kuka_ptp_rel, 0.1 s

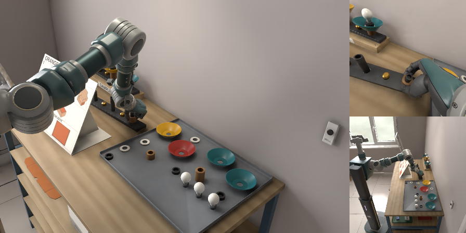R joints -54 122 -6 91 -152 27 -12, 499 -563 47, 37 11 -92, 27 -96 -1, 24, tips 15 28 124, 24 66 125, 6 69 125, -10 43 56, -22 42 51. Torso joints 788. Base. Camera -663 -176 787, 76 -39 -52, -44 -90 3

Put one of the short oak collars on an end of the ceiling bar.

PTP_REL {A1 -0.16, A2 -0.77, A3 0.91, A4 0.04, A5 0.41, A6 0.51, A7 -1.31}
GRIP(10.2)
SET_thumb({thumb_x 0.0, thumb_y -5.2, thumb_z 2.0})
SET_index({index_x 1.0, index_y 0.9, index_z 0.9})
SET_middle({middle_x 0.0, middle_y 2.9, middle_z 1.8})
